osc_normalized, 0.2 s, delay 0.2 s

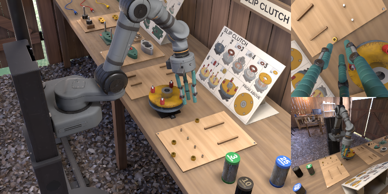R 526 -126 110, 8 -29 -95, -99 -15 -4, 35. Base. Camera -142 -1132 1027, 33 72 -60, 91 -42 -1

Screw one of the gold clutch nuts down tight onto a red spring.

[0.027, -0.014, -0.067, -0.051, -0.003, 0.028, 0.46, 0.000, 0.000, 0.000]
